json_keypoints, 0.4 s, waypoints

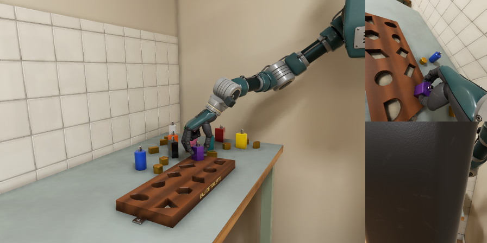R 502 263 57, -1 -1 -100, 79 61 -1, 28, tips 15 25 124, 24 68 125, 6 68 126, -10 43 56, -22 41 51. Base. Camera 87 1016 316, 52 -83 -18, -85 -53 -3
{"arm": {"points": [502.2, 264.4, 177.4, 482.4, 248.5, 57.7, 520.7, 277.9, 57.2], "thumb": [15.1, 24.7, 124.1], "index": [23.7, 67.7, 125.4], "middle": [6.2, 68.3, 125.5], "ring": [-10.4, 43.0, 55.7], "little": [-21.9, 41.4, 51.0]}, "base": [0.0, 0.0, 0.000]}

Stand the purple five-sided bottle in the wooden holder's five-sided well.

{"arm": {"points": [501.9, 264.3, 178.4, 487.1, 252.2, 58.6, 515.4, 273.9, 58.3], "thumb": [15.1, 24.6, 124.1], "ring": [-10.6, 43.4, 55.4], "little": [-21.4, 41.4, 51.0]}}
